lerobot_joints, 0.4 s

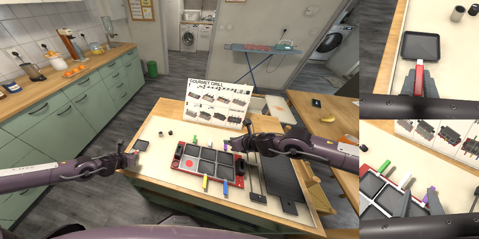R joints 112 76 -135 125 -27 -19 -81, 496 -232 144, 58 27 -76, 42 -91 0, 30. L joints 77 79 -125 120 -2 -32 -91, 450 278 29, 63 -13 -77, -20 -98 0, 15. Torso joints 812. Base. Head 3 46. Camera 135 4 664, 69 4 -72, 5 -100 0
{"right_j1.pos": 112.2, "right_j2.pos": 76.4, "right_j3.pos": -135.1, "right_j4.pos": 125.0, "right_j5.pos": -27.4, "right_j6.pos": -19.5, "right_j7.pos": -80.5, "right_grip.pos": 27, "left_j1.pos": 77.0, "left_j2.pos": 78.6, "left_j3.pos": -125.3, "left_j4.pos": 120.1, "left_j5.pos": -2.3, "left_j6.pos": -32.0, "left_j7.pos": -90.6, "left_grip.pos": 14, "t1.pos": 812.3, "forward.pos": 0.0, "left.pos": 0.0, "turn_left.pos": 0.0, "pan.pos": 3.0, "tilt.pos": 46.1}

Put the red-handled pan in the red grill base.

{"right_j1.pos": 112.2, "right_j2.pos": 76.3, "right_j3.pos": -135.1, "right_j4.pos": 124.9, "right_j5.pos": -27.4, "right_j6.pos": -19.4, "right_j7.pos": -80.5, "right_grip.pos": 27, "left_j1.pos": 84.8, "left_j2.pos": 87.4, "left_j3.pos": -116.7, "left_j4.pos": 130.6, "left_j5.pos": -21.9, "left_j6.pos": -32.9, "left_j7.pos": -82.7, "left_grip.pos": 0, "t1.pos": 812.4, "forward.pos": 0.0, "left.pos": 0.0, "turn_left.pos": 0.0, "pan.pos": 3.1, "tilt.pos": 46.1}
